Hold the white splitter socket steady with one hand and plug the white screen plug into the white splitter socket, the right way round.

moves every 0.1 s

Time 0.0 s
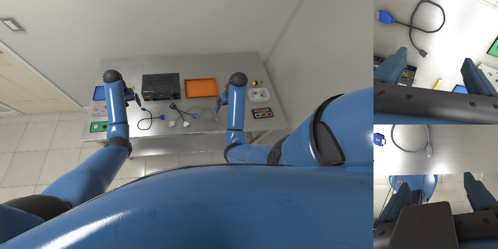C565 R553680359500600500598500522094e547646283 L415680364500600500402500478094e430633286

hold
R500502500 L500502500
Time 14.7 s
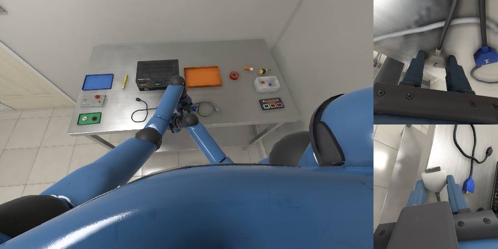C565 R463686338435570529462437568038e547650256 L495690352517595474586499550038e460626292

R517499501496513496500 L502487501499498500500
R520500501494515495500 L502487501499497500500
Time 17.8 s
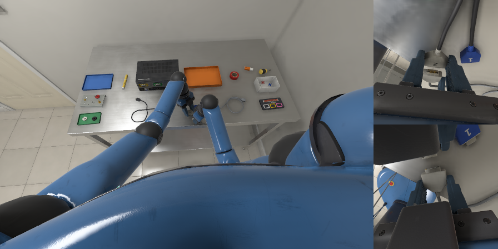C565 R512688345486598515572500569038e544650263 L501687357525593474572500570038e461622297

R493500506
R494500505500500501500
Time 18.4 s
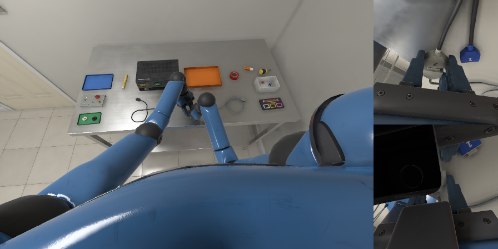C565 R509688348485598514572501569038e543649266 L501687357525593475572499570038e461622296

hold
R498499501
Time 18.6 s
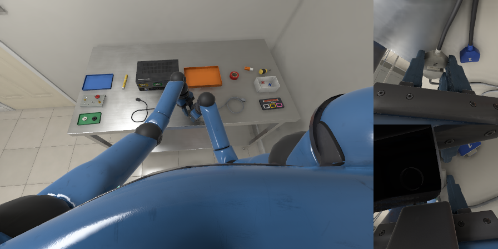C565 R509688348485598514572501569038e543649266 L501687357525594475572499570038e461622296

L502500498
hold
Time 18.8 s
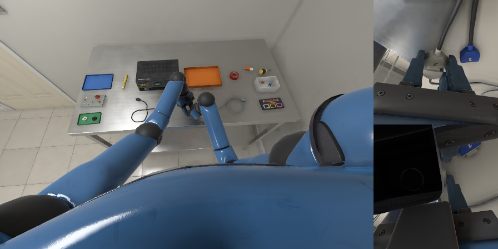C565 R509688348485598514572501569038e543649266 L501687357525594475572499570038e461623296

hold
R497499502501500501500 L503500497
R496500503 L504500496499500498500
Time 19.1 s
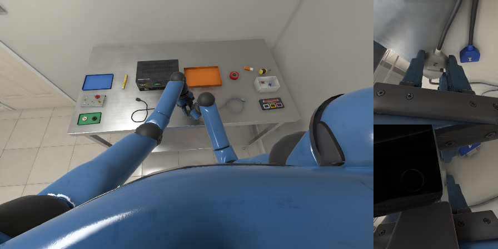C565 R509688348485598514572501569038e542649266 L501687357525594476572499570038e461623296

R495500504502499502500 L505500496
R494499506 L505500495
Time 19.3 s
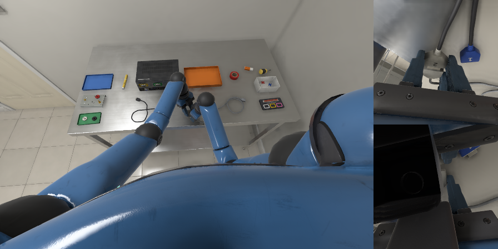C565 R509688348485598515572501569038e542649266 L501688357526594476572499570038e461623296

R493499507502500502500 L506499494498500498500
R493499507 L507499493
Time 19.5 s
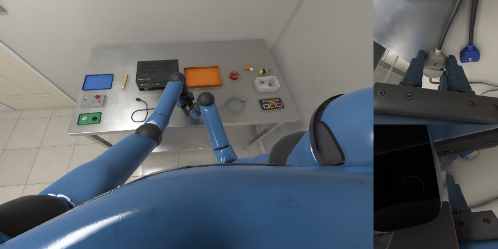C565 R508688349485598515572501569038e542649267 L501687357526594476571498570038e461623295

R494499506
R494499506
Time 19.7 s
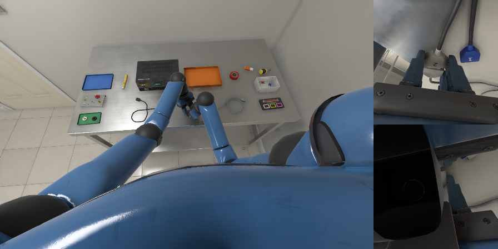C565 R508688349485598514572501569038e542649267 L501687357525594476571499570038e461623295

R495499505 L506500495
R497499503502500501500 L504500496498501498500
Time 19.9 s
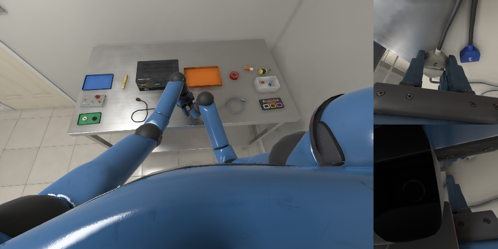C565 R508688349485598514572501569038e542649267 L501687357525594476571499570038e461623296

R498498501501500501500 L503499498499501499500
R500498500500499500500 L501499499
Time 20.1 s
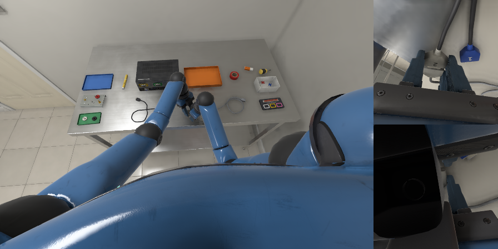C565 R508688349485598515573501569038e542649267 L501687357525594476572499569038e461623296

R500499499 L500500500500500500500
R501499498 L499500501
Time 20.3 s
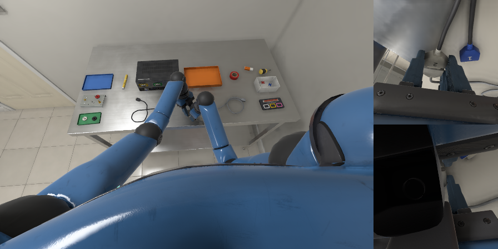C565 R508688349485598514572501569038e542649267 L501687357526593475572499569038e461623296

R501499498500500500500
L499500501501500501500
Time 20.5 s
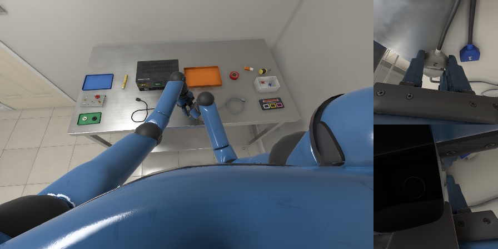C565 R508688349485598515572501569038e542649267 L501687357526593475572499569038e461622296

hold
hold
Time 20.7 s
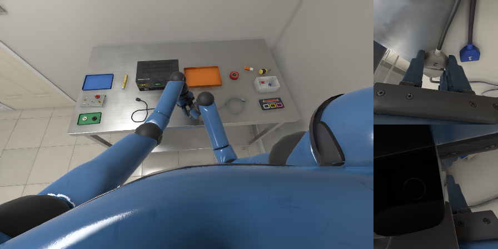C565 R508688349485598515572501569038e542649267 L501687357525593475572499569038e461623296

R497500498 L497501500
R494501499 L496502498500500500500
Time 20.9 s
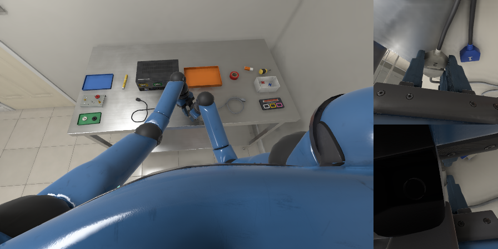C565 R508688349485598515572501569038e542649267 L501687357525594475572499569038e461623296

R495505499 L496506499
R497509499 L498509499
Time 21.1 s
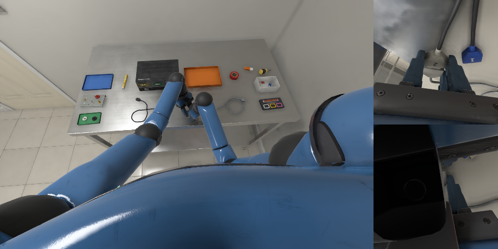C565 R507689349486598514572501569038e542649267 L499689356525593475572499569038e460623296

R498509500 L500510499
R499507500 L501507499
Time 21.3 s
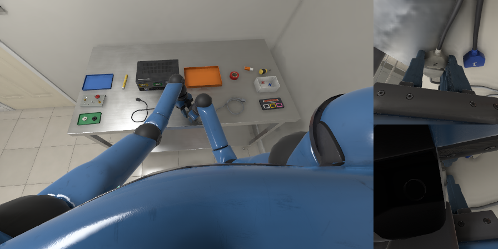C565 R506692349486598514572501569038e542649267 L499691356525593475572499569038e460623296

L501504500
L501501499
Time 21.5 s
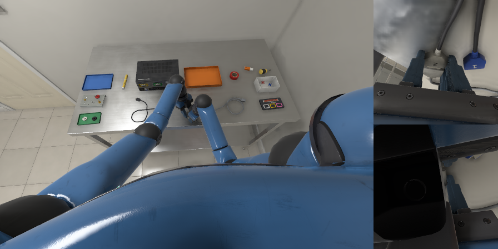C565 R506693349486598514572501569038e542649267 L499692356525594475572499569038e460623296

hold
hold
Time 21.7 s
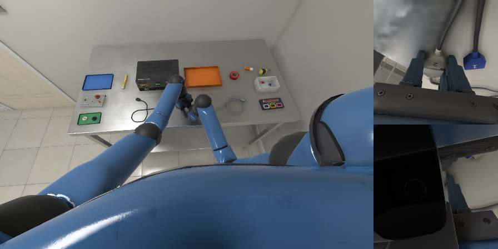C565 R506693349486598514572500569038e542649267 L499692356525594475572499569038e460623296

R500500500500500501524 L501501499500500500524
hold
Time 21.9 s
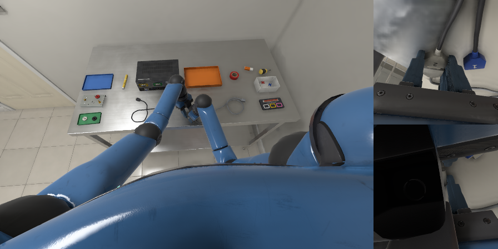C565 R506693349485598514572501569040e542649267 L499692356525594475572499569038e460623296

hold
hold
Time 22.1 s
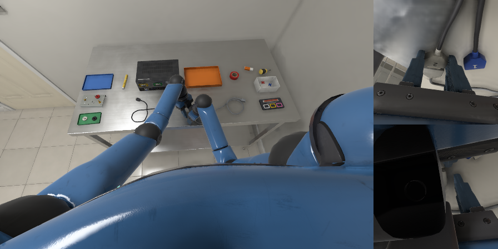C565 R506693349485598514572501569062e542649267 L499692356525594475572499569043e460623296

hold
hold
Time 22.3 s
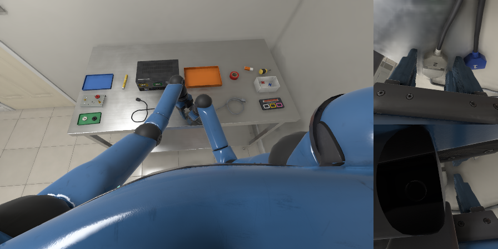C565 R506693349485598514572501569062e542649266 L499692356525594475572499569062e460623296

hold
hold
R501494498 L499493502
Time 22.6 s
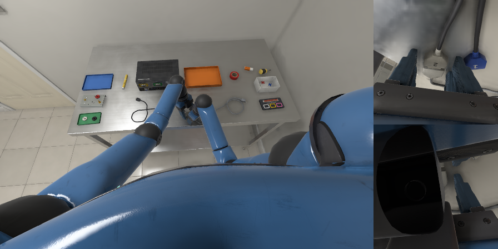C565 R506693349485598514572501569062e542649266 L499692356525594475572499569062e460623296

R503482496 L497482504
R509472491 L491471509
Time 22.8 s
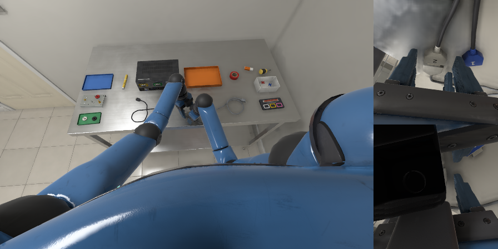C565 R507689348485598514572501569062e542649266 L499688357525594475572499569062e460623296

R517465483 L483465517
R520466479 L480466520
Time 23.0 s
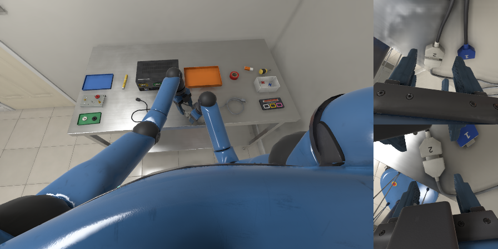C565 R509684346485598514572501569062e543649264 L496683359525594476572499569062e458621298

R518474481 L482474518
R512484487 L488484512
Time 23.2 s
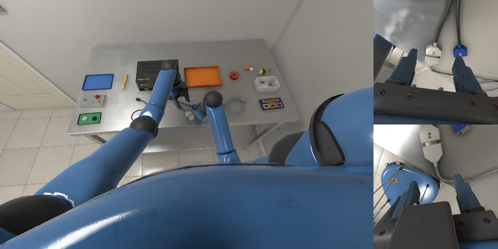C565 R514675340485598515572501569062e544650261 L491675365525594476572499569062e457618302

L494493506
R501499499
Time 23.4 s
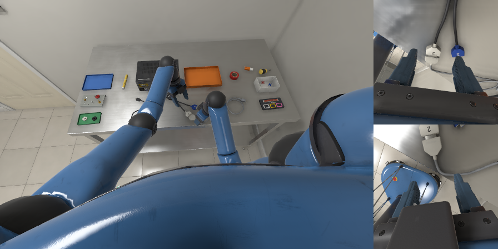C565 R516674339485598515572501569062e545650260 L490673366525594475572499569062e456616303

hold
hold
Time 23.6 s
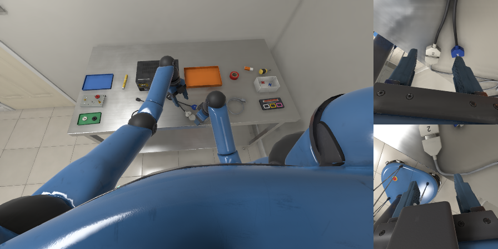C565 R516674339485598514572501569062e545650260 L490673366525594475572499569062e456616303

hold
hold
